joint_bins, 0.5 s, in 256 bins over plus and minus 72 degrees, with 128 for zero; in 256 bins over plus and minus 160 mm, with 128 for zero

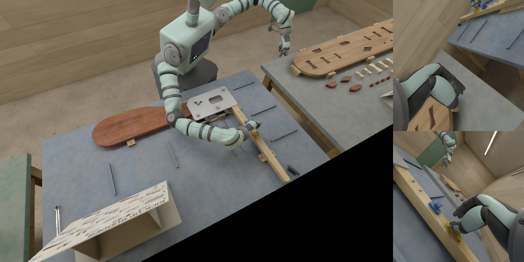R joints 53 52 -18 71 140 -84 -43, 606 -236 70, 17 46 -87, 23 84 49, 17, tips 13 27 105, 17 53 105, 3 60 106. L joints 57 93 -40 112 117 -63 13, 503 309 113, 0 0 -100, -78 63 0, 0, tips 17 -37 68, 14 -40 105, 5 -36 62. Torso joints 191. Base. Camera 680 -773 845, -32 41 -85, 81 59 -3

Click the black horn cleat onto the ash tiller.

150 140 105 137 110 121 168 57 128 127 128 128 128 128 128 126 128 128 128 128 128 128 128 128 2 128 128 128 128 128 128 128 128 128 128 128 128 128
